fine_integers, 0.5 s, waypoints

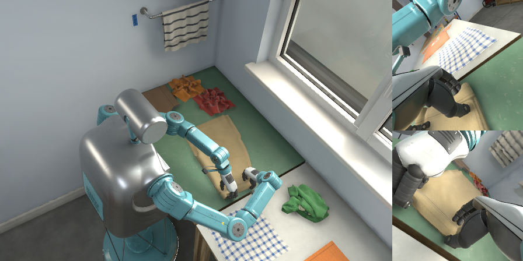R 534 -265 817, 2 8 -100, 17 98 8, 37, tips 15 14 125, 21 65 126, 4 66 126. L 408 -252 816, 0 4 -100, -5 100 4, 34, tips 15 -16 124, 21 -66 125, 4 -65 126. Base. Camera -190 -717 2218, 40 48 -78, 80 -60 3
53398,-26535,81749,2682,31147,1244,3682,1546,1392,12465,2134,6542,12626,384,6607,12561,40787,-25154,81602,724,-31376,-665,3422,1468,-1632,12445,2076,-6561,12540,409,-6547,12584,0,0,0

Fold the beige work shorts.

53416,-26662,81156,2676,31166,1117,1736,1471,1669,12466,2145,5788,12531,384,6037,12506,40889,-25149,81100,720,-31374,-521,1320,1475,-1709,12436,2075,-5535,12556,402,-5508,12563,0,10,-2
